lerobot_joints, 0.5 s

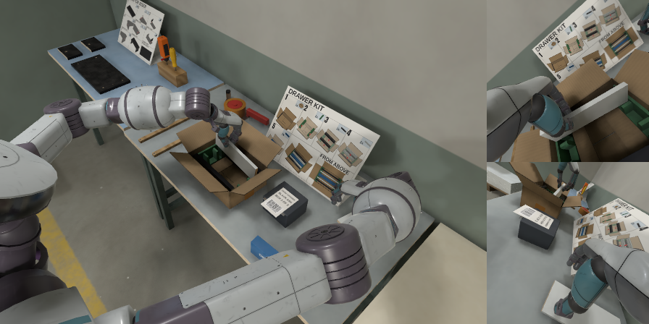R joints 118 21 -135 41 -10 59 92, 929 -186 66, -2 2 -100, 19 98 1, 88, tips 21 3 153, 29 112 155, 6 112 154. L joints 87 54 -62 104 49 -74 43, 791 281 152, -1 7 -100, -100 4 2, 5, tips 20 -46 153, 26 -72 154, 6 -72 154. Torso joints 463. Base. Camera 204 -479 1009, 46 53 -71, 75 -66 0
{"right_j1.pos": 118.2, "right_j2.pos": 20.8, "right_j3.pos": -134.7, "right_j4.pos": 41.3, "right_j5.pos": -10.4, "right_j6.pos": 58.6, "right_j7.pos": 91.7, "right_grip.pos": 74, "right_thumb_x.pos": 21.4, "right_thumb_y.pos": 3.4, "right_thumb_z.pos": 153.1, "right_index_x.pos": 29.4, "right_index_y.pos": 111.8, "right_index_z.pos": 154.8, "right_middle_x.pos": 5.9, "right_middle_y.pos": 112.0, "right_middle_z.pos": 154.4, "left_j1.pos": 87.4, "left_j2.pos": 53.9, "left_j3.pos": -62.2, "left_j4.pos": 104.2, "left_j5.pos": 48.6, "left_j6.pos": -74.2, "left_j7.pos": 43.4, "left_grip.pos": 5, "left_thumb_x.pos": 19.9, "left_thumb_y.pos": -46.4, "left_thumb_z.pos": 153.0, "left_index_x.pos": 26.4, "left_index_y.pos": -72.2, "left_index_z.pos": 154.3, "left_middle_x.pos": 5.9, "left_middle_y.pos": -72.3, "left_middle_z.pos": 153.8, "t1.pos": 463.4, "forward.pos": 0.0, "left.pos": 0.0, "turn_left.pos": 0.0}

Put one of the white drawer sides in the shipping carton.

{"right_j1.pos": 118.2, "right_j2.pos": 20.8, "right_j3.pos": -134.7, "right_j4.pos": 41.4, "right_j5.pos": -10.4, "right_j6.pos": 58.6, "right_j7.pos": 91.6, "right_grip.pos": 74, "right_thumb_x.pos": 21.4, "right_thumb_y.pos": 3.7, "right_thumb_z.pos": 153.2, "right_index_x.pos": 29.3, "right_index_y.pos": 111.2, "right_index_z.pos": 154.8, "right_middle_x.pos": 5.8, "right_middle_y.pos": 112.1, "right_middle_z.pos": 154.4, "left_j1.pos": 86.1, "left_j2.pos": 54.6, "left_j3.pos": -61.3, "left_j4.pos": 103.8, "left_j5.pos": 50.1, "left_j6.pos": -71.8, "left_j7.pos": 43.3, "left_grip.pos": 0, "left_thumb_x.pos": 24.0, "left_thumb_y.pos": -80.6, "left_thumb_z.pos": 138.0, "left_index_x.pos": 29.1, "left_index_y.pos": -45.4, "left_index_z.pos": 142.1, "left_middle_x.pos": 6.8, "left_middle_y.pos": -61.7, "left_middle_z.pos": 148.3, "t1.pos": 463.4, "forward.pos": -0.1, "left.pos": -0.2, "turn_left.pos": 0.0}
